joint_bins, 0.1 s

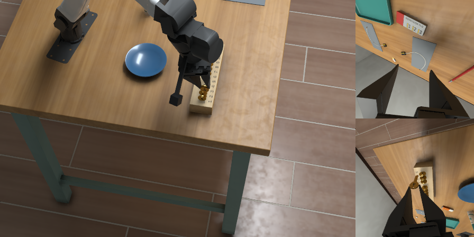R joints -14 27 72 70 71 -115, 505 -397 122, 25 26 -93, -94 -17 -31, 21. L joints -25 -6 116 54 61 -11, 333 342 112, 43 -34 -84, -6 91 -40, 75. Camera 769 -1142 1292, -21 46 -86, 92 39 -2

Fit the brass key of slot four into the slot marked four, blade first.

136 119 140 124 128 133 67 128 128 128 128 128 128 255
